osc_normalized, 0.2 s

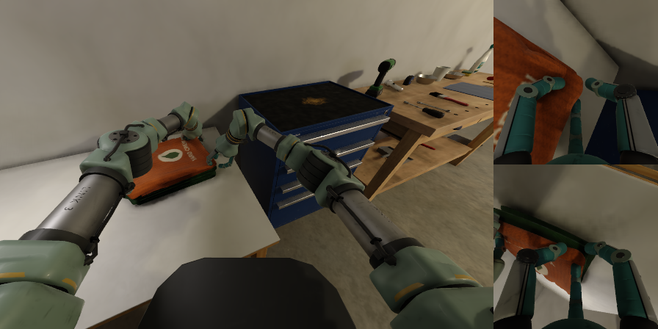R 642 131 859, 14 51 -85, -97 -11 -23, 34, tips 0 -25 147, 21 13 147, -22 13 147. L 827 261 866, 62 18 -76, 78 -1 63, 37, tips 0 25 147, 24 -14 147, -22 -13 147. Base. Head 0 42. Camera 111 1 1324, 74 0 -67, 0 -100 0

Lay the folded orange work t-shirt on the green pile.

[0.006, -0.007, -0.002, 0.000, 0.000, 0.000, 0.48, 0.000, -0.008, 0.000, 0.012, 0.003, 0.001, 0.000, 0.000, 0.000, 0.005, -0.007, 0.005, 0.000, 0.000, 0.000, 0.38, 0.000, 0.010, -0.003, 0.015, -0.007, 0.001, -0.008, -0.007, 0.000, 0.000, 0.000, 0.000, 0.000, 0.000]
